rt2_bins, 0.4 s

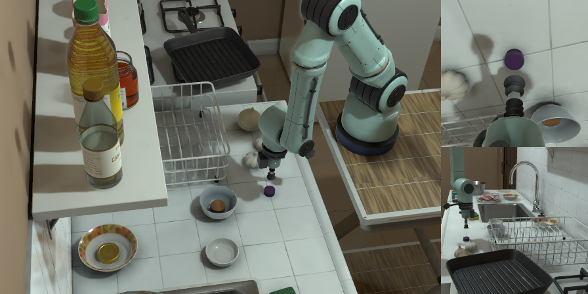R 551 20 927, 0 0 -100, 0 100 0, 40. Camera 948 1206 2257, -15 -70 -70, -98 17 3

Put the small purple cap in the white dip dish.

0 128 128 92 128 129 128 255
